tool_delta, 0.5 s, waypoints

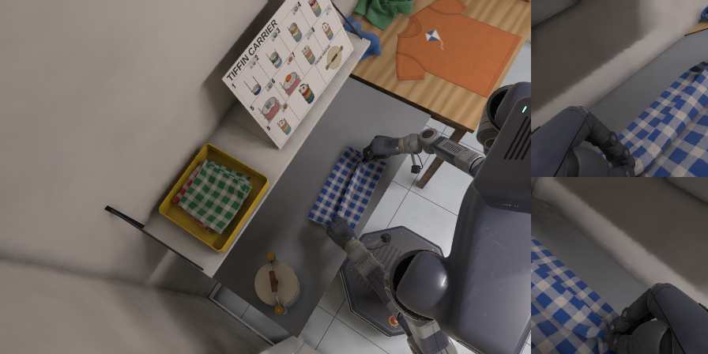R 211 1435 579, -40 92 -1, -90 -39 19, 0, tips 15 46 125, 24 50 126, 5 53 126, -10 43 56, -22 41 51. L 80 1432 329, -13 91 39, 56 39 -73, 0, tips 17 -38 125, 23 -46 124, 8 -49 126, -10 -43 56, -22 -41 51. Base. Camera 1484, -12 93 34, 99 13 0

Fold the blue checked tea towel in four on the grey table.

R508469514496499501500t502520492i497492497m500489495r500500500l500500500 L508535516504500499500t500481493i498506498m498510494r500500500l500500500 B500500500
